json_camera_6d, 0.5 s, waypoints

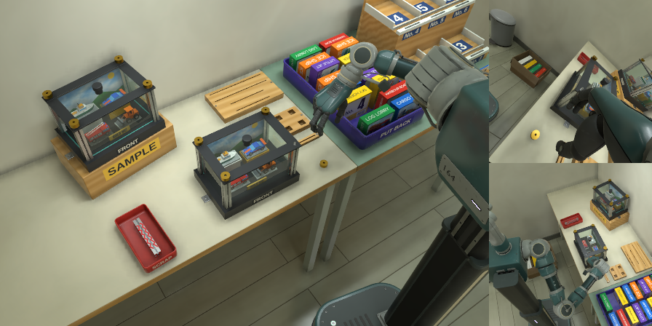R 245 -110 1310, -1 63 78, -81 46 -38, 59, tips 14 9 124, 24 83 125, 6 84 125, -10 40 66, -21 39 59. Base. Camera 1130, 0 -63 -78
{"arm": {"position": [0.245, -0.110, 1.310], "rotation": [0.592, 0.629, -0.504, -0.806, 0.457, -0.377], "gripper": 0.059, "thumb": [0.014, 0.009, 0.124], "index": [0.024, 0.083, 0.125], "middle": [0.006, 0.084, 0.125], "ring": [-0.010, 0.040, 0.066], "little": [-0.021, 0.039, 0.059]}, "base": [0.000, 0.000, 0.000]}

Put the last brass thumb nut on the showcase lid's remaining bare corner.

{"arm": {"position": [0.256, -0.028, 1.403], "rotation": [0.632, 0.601, -0.489, -0.775, 0.483, -0.407], "gripper": 0.059, "thumb": [0.014, 0.010, 0.124], "index": [0.024, 0.083, 0.125], "middle": [0.006, 0.083, 0.125], "ring": [-0.010, 0.040, 0.066], "little": [-0.021, 0.039, 0.059]}, "base": [0.000, 0.000, 0.000]}
